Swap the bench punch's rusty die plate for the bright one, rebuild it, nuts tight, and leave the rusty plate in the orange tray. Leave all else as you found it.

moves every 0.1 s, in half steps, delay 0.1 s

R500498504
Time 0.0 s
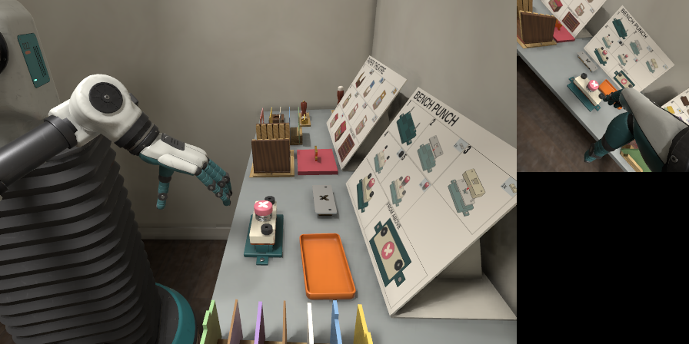C528 R464576373500600500598500518096t515488623i521606624m504606625r487607622l472604602e378549320

R500492504e499494498
R500480504e498490504
R500464504e498486511
R500450504e498472511
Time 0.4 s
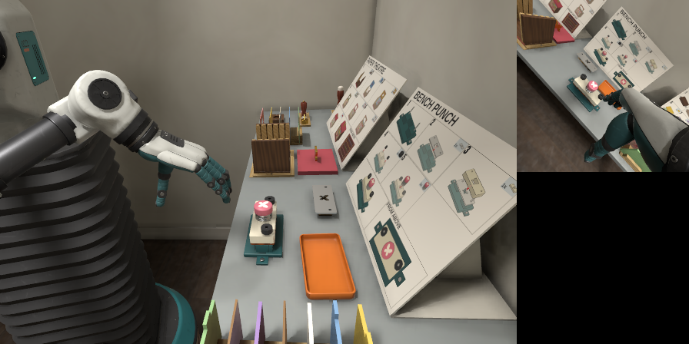C528 R464573373500600500598500519096t515488623i521606624m504606625r487607622l472604602e378547321

R500438504e500458504
R500442504e499458506
R502450503e498468511
R502456503e497472514
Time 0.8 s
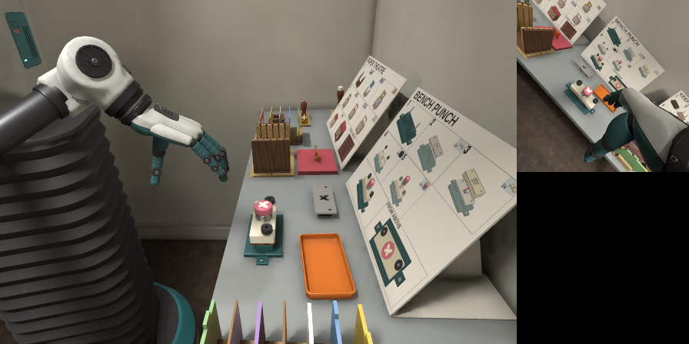C528 R464561373500600500598500519096t515488623i521606624m504606625r487607622l472604602e379541323

R502456503e498468511
R500456504e497466509
R500456504e495464508
R500458504e495464508
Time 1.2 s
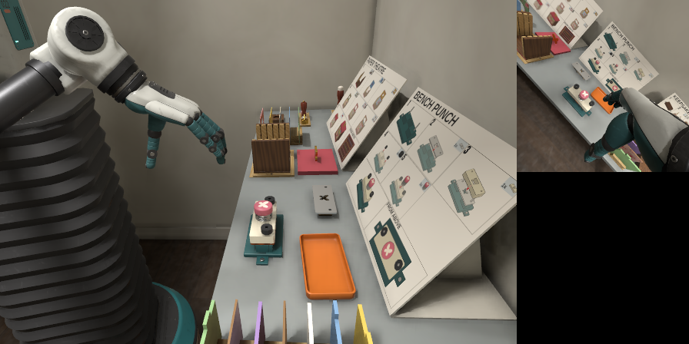C528 R464553373500600500598500519096t515488623i521606624m504606625r487607622l472604602e378535326

R500466504e493470512
R500478504e494480509
hold
hold
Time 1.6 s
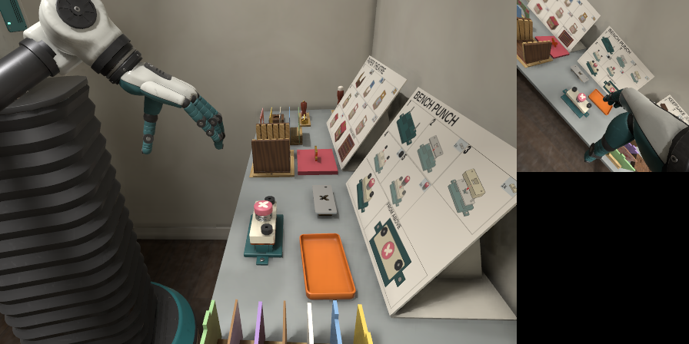C528 R464548373500600500598500519096t515488623i521606624m504606625r487607622l472604602e377532329

hold
hold
hold
B501501500
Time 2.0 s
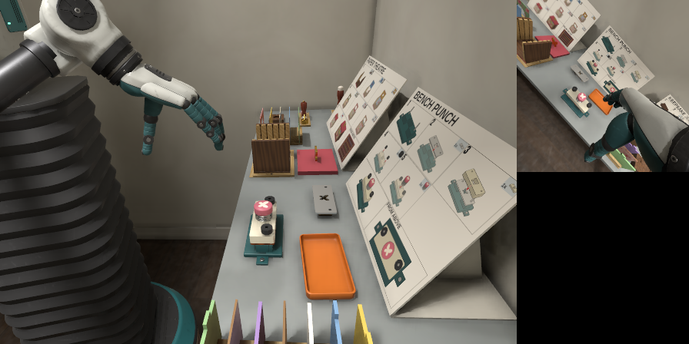C528 R464548373500600500598500518096t515488623i521606624m504606625r487607622l472604602e378532329

B504506498
B510514494
B517524489
B524534485
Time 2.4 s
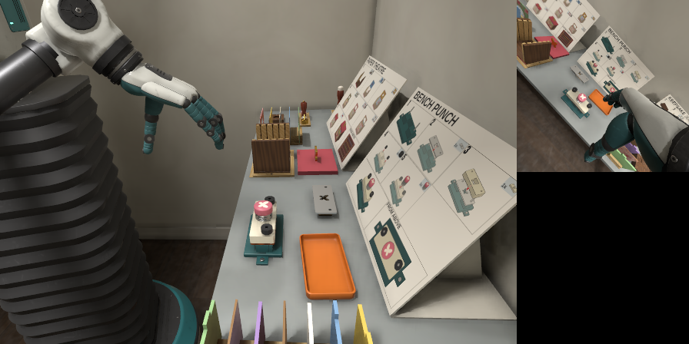C528 R464548375500600501599500517096t515488623i521606624m504606625r487607622l472604602e379533335

B530542482
B535548479
B539552477
B541555476
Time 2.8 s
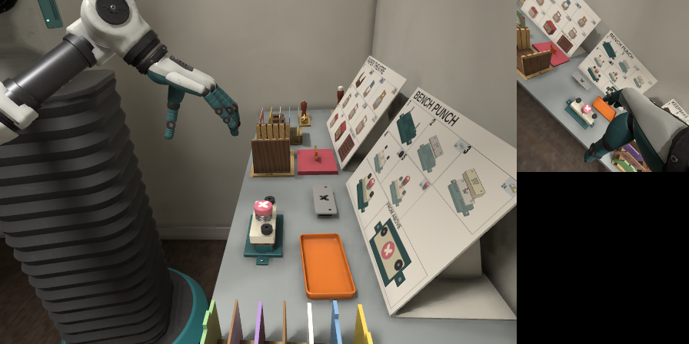C528 R472548392500600500599500511096t515488623i521606624m504606625r487607622l472604602e383533354

B541557475
B539555476
B538552477
B535547479
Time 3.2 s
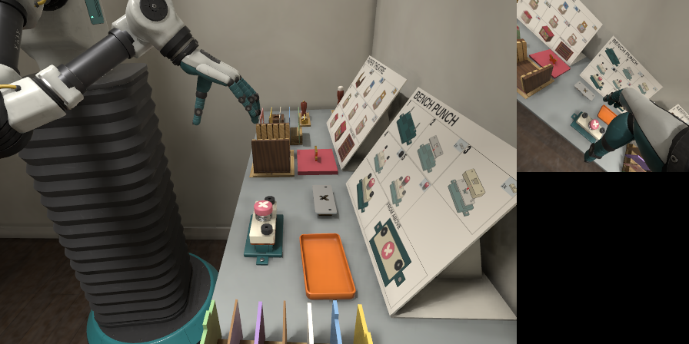C528 R481548409500600500600500505096t515488623i521606624m504606625r487607622l472604602e390532376

B530541482
B524533486
B517524490
B511515493
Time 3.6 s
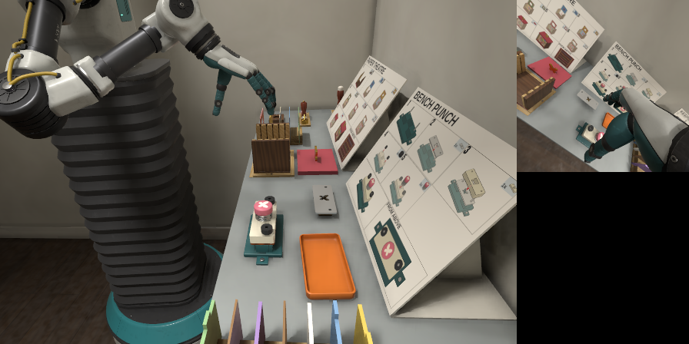C528 R489548419500600500600500500096t515488623i521606624m504606625r487607622l472604602e395531390

hold
hold
hold
hold
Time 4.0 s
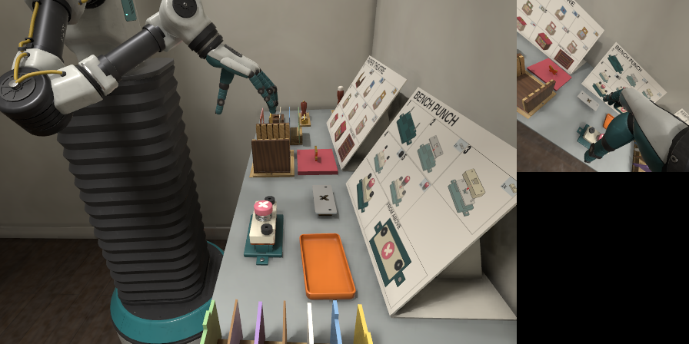C528 R488548419500600500600500500096t515488623i521606624m504606625r487607622l472604602e395531391

hold
hold
hold
hold
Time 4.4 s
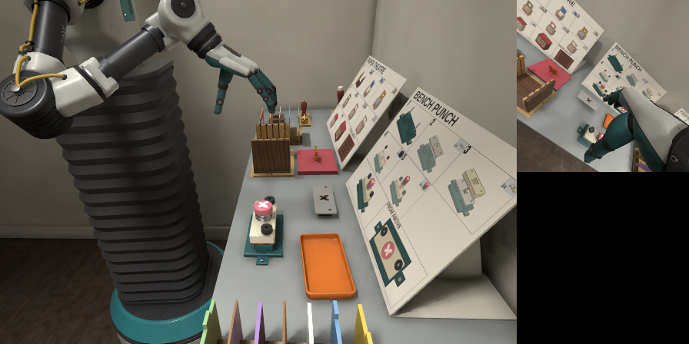C528 R488548420500600500600500500096t515488623i521606624m504606625r487607622l472604602e396532392

hold
hold
hold
Ri501500500m501500500r500484501l500495502
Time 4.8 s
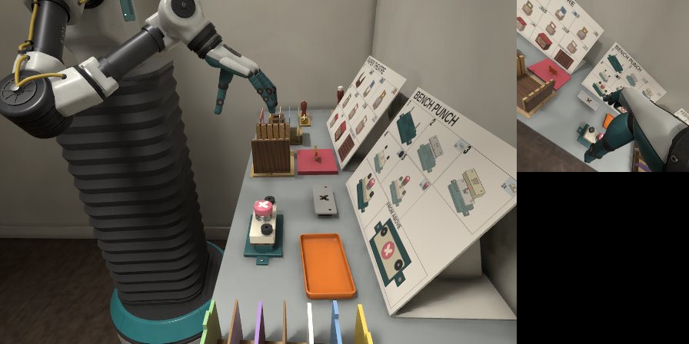C528 R488548419500600500600500500096t515488623i521606624m504606625r487607622l472604602e395532392

Ri502500500r500456492l502471507
Rm502500500r502437465l506442492
Ri502500500r503451448l507441464
Rr502477457l505465455
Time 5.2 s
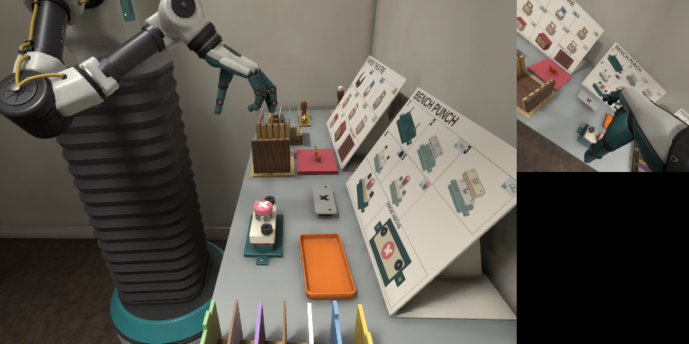C528 R488548420500600500600500500096t515488623i523605624m506606625r489543591l477547596e395532392

Rl501492465
Rl500500488
Rt500503501i500496501m500496500r500501495l501501494
R501504499503510497500t500512501i500485501m500488500
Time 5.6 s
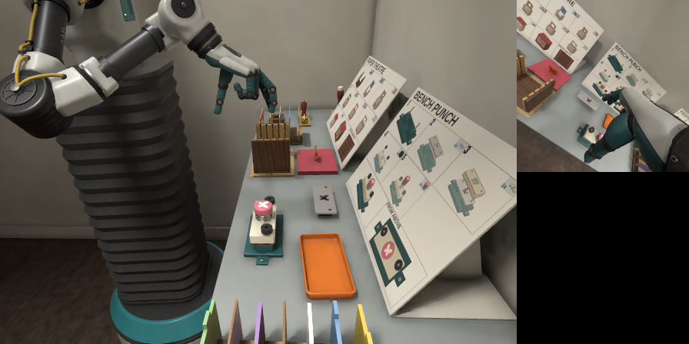C528 R488548419500600500600500500096t515488623i524604625m506606625r490539569l479538562e395532392

R502512490507522490500m500488500
R499524479513540485500t500513500i500489500m500488500
R498532472517554481500t500511500i500489500m500488500
R498536466520564478500t500513500i500490500m500488500
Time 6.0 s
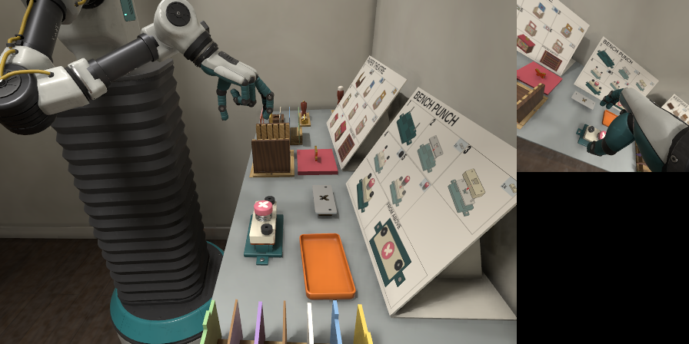C528 R488552416508600506598494481074t515502624i524590626m506592625r490540566l479540559e390529389

R499540465522568476500t500506500i500499500m500498500
R499540465522568474500t501522498i499492500m500491499r500500498l500500499
R499542465522568474500t500501500i500499500m500499500r501500500l500499500
R498542466522568476500t501521497i499486499m500487498r500500499l500500499
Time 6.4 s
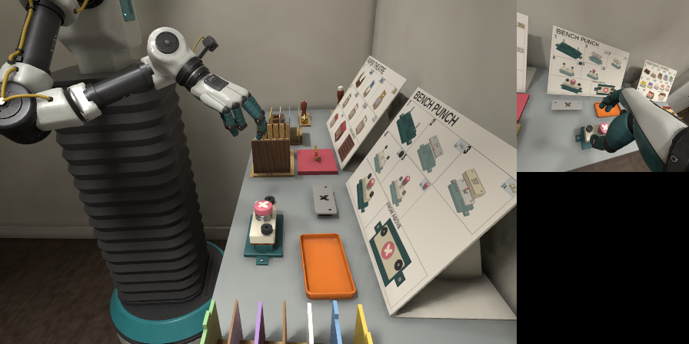C528 R489561408532594513573485433045t516520624i523579626m506581625r490540565l479539559e379540402

R499542467522568476500t499493501i500501500m500500501r500500501l500500501
R501544466522570476500
R501544466520568475500m500504501
R501544466520568475500t500495500
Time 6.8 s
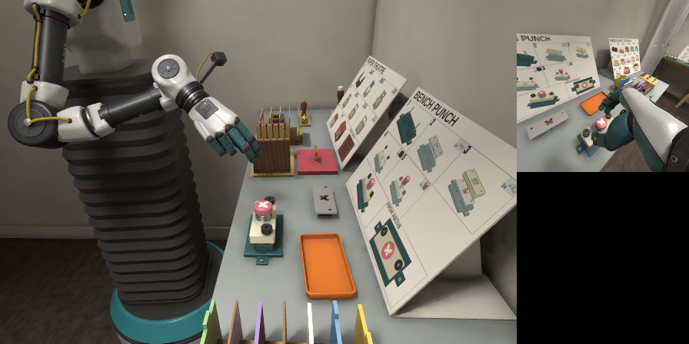C528 R489569400551586507532489406050t515515625i523580626m506580626r490540566l479539559e378551418

R499544467520568475500
R501546466517556481500
R502550465512540486500
R502546468507522493500
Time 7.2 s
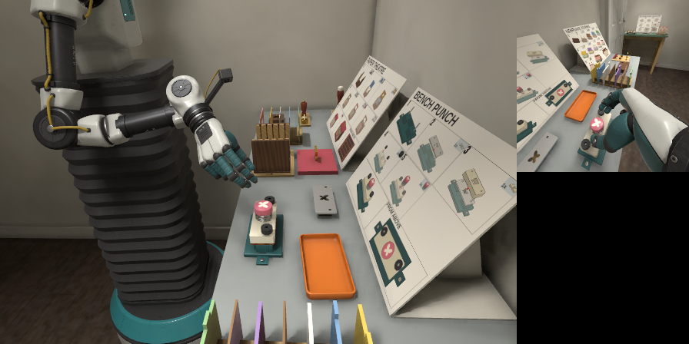C528 R489578393563577494493499400052t515514625i523580626m506580625r490540566l479539560e382555427

R502536476
R502518487
R500506497
hold
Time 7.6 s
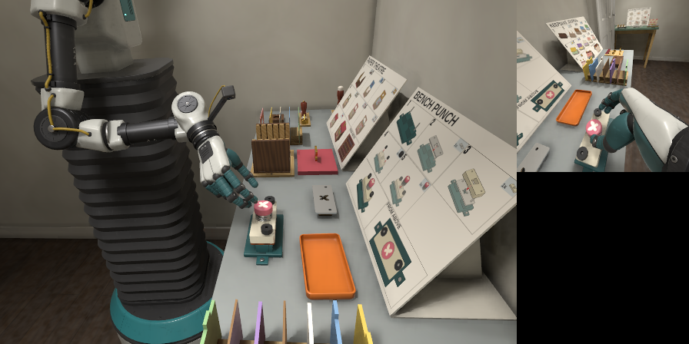C528 R490584389564577493489500401052t515514625i523580626m506580625r490540566l479539560e382555426

R500498503
hold
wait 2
R503496503
R501494504
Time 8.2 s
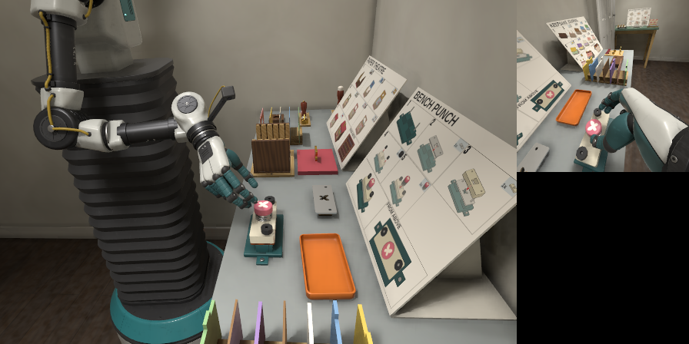C528 R490584389564577493489500401052t515514625i523580626m506580625r490540566l479539560e382555426

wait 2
R501498501
hold
R507502502
R517516503500498500500
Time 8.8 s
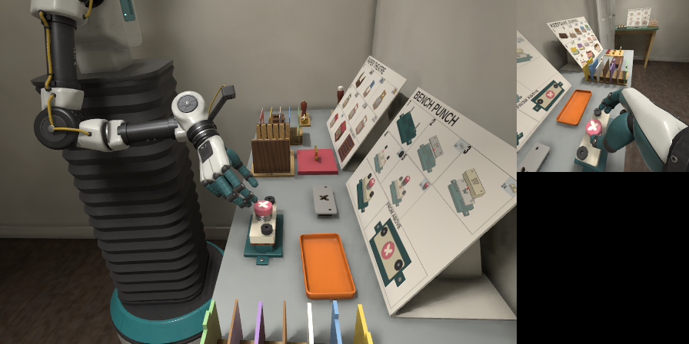C528 R490584389564577493489500401052t515514625i523580626m506580625r490540566l479539560e383555426

R524528502
R523536503500498500500
R517534503
R508532503
